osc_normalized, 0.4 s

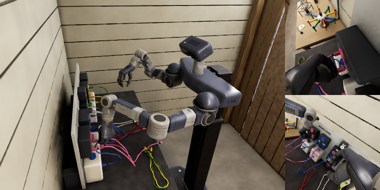R 426 -229 385, 16 23 -96, 94 28 22, 24, tips 15 27 124, 24 66 126, 6 66 125, -10 40 66, -21 39 60. L 624 102 232, 31 -36 -88, 11 -91 41, 1, tips 16 -40 125, 23 -57 124, 9 -55 126, -10 -40 60, -21 -40 54. Base. Camera 620 962 1014, -22 -83 -51, -97 25 2

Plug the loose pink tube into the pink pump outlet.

[0.000, 0.000, 0.000, 0.000, 0.000, 0.000, 0.50, 0.000, 0.000, 0.000, 0.000, 0.000, 0.000, 0.000, 0.000, 0.000, 0.000, 0.000, 0.000, 0.000, 0.000, 0.000, 0.022, 0.002, -0.001, 0.000, 0.000, 0.000, 1.00, 0.012, -0.065, -0.059, -0.007, 0.035, -0.019, -0.002, 0.030, -0.026, 0.001, -0.007, -0.014, -0.003, -0.007, -0.015, 0.000, 0.000, 0.000]
